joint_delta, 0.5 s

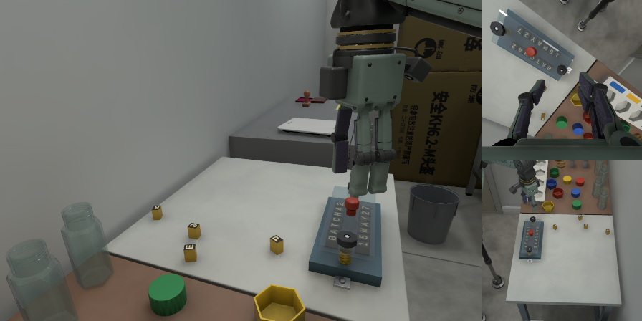R joints -111 110 52 121 52 109 106, 450 212 168, 0 0 -100, -77 64 0, 60. Torso joints 475. Base. Camera 319 585 332, 62 -70 -36, -76 -65 -5

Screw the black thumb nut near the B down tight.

done
